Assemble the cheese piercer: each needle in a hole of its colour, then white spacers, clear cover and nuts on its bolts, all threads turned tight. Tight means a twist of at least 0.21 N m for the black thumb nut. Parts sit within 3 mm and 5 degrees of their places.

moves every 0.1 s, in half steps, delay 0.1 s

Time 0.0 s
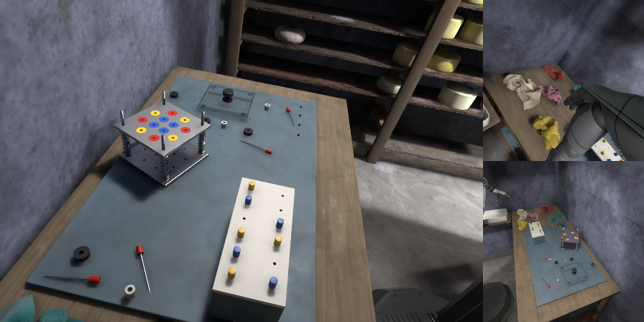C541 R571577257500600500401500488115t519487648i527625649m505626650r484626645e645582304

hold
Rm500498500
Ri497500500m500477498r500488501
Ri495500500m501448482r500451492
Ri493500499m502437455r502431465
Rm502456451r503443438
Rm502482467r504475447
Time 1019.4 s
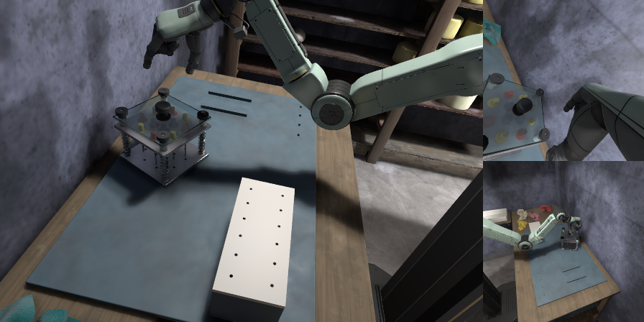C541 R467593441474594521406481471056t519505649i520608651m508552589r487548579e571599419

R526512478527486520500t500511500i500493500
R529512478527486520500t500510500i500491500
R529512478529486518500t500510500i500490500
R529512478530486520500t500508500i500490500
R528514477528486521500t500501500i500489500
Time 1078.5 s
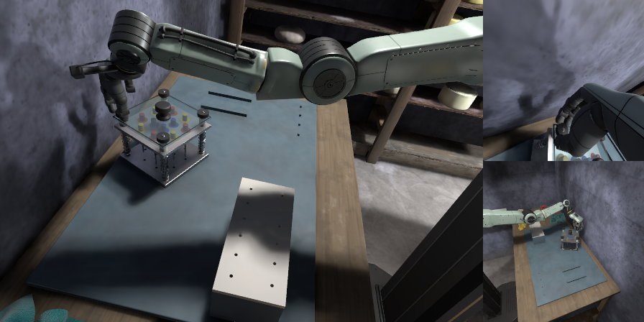C541 R440612417497600506452493587023t514529648i530567649m507576650r486551567e546563390

Rt504496500i500516500r500499506
Rt503500501i500508501m501503500r500499507
Rt502503501r500499506
Rt501503500r500499505
hold
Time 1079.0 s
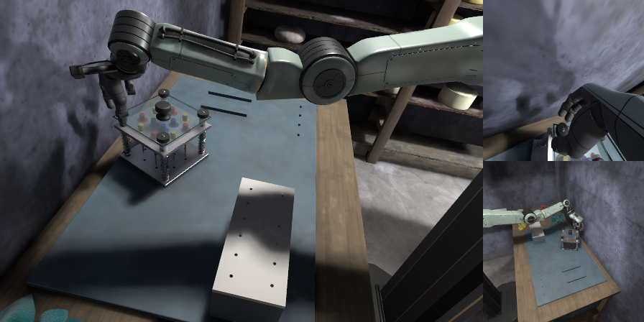C541 R440612417497600506452493587043t519524649i530586650m508586650r487549577e546563390

hold
Rt500501500
R500498500500498500500
R500500500500486500500
R502500499500472500500
R503502500500464500500
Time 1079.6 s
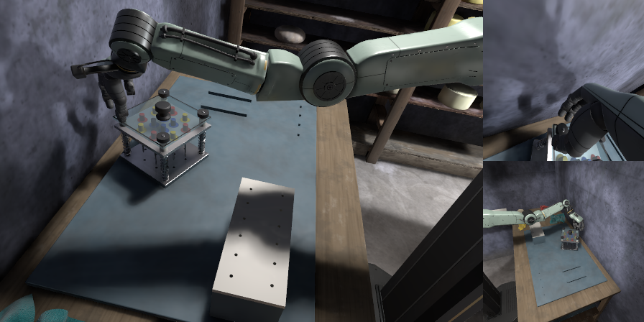C541 R440611416497600506448493585040t519527649i530585650m508586650r487549579e547566390

R503500500500456500500
R503500500500450500500
R502500499498446501500
R503500500498444501500
R503500500500444500500
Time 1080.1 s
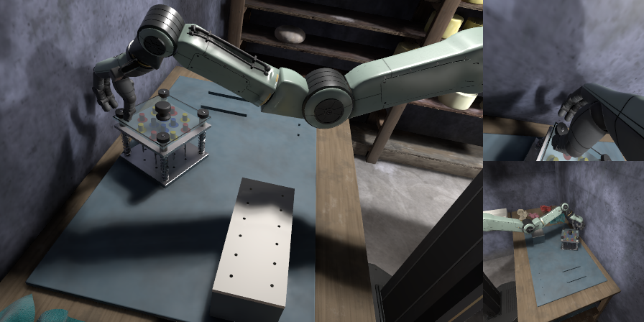C541 R440611416494600505417493555040t519527649i530585650m508586650r487549579e553581396

R503500500499444498500
R501500502497444500500
R501500502497444500500
R503500500497444500500
R503500500498444501500
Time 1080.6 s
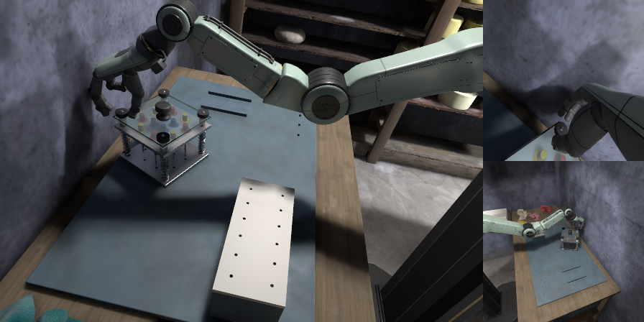C541 R441612416493600501400493504040t519527649i530585650m509586650r487549579e556583406

R503500500497444500500
R501498502497444500500
R502498503497454500500
R503500500499466498500
R501500502500474500500
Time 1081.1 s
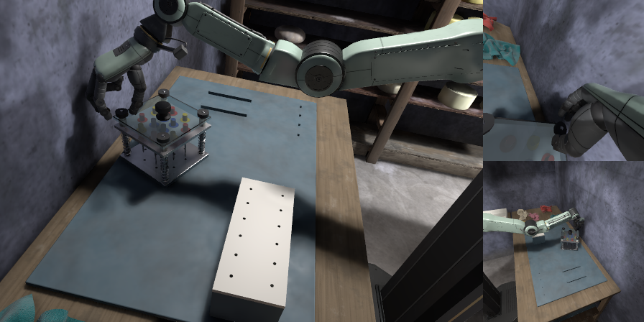C541 R441611416493600497411493454040t519527649i530585650m509586650r487549579e552571415

R500500500500476500500
R502500499499480498500
hold
R501498502500498500500
hold
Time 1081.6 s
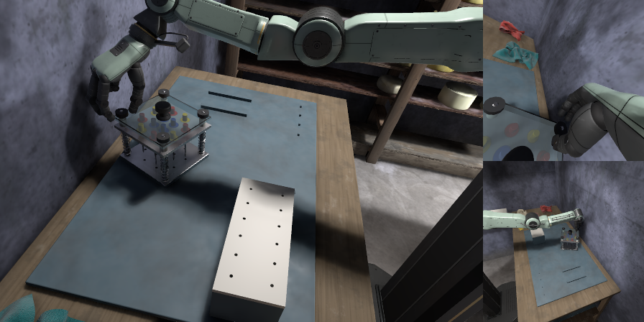C541 R442612416495600496422493438040t519527649i530585650m509586650r487549579e548557418

hold
Rt500503500i500496500m500496500
Rt500505500i500494500m500494500
Ri500494500m500494500
Rt500504500i500494500m500494500
